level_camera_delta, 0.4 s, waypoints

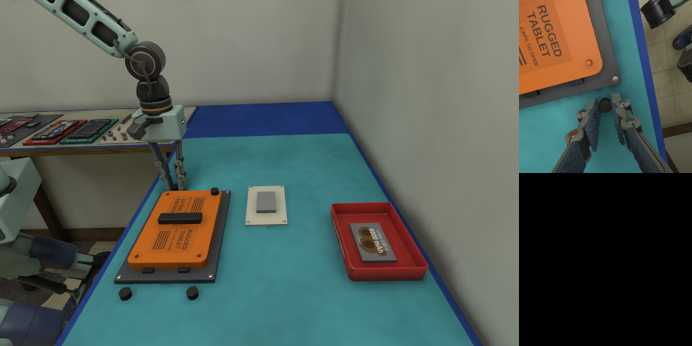R -224 378 604, 0 100 0, -100 0 2, 17. Base. Camera 400, -2 52 86, 100 4 0

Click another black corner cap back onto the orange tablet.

R500495500500500500489 B500500500
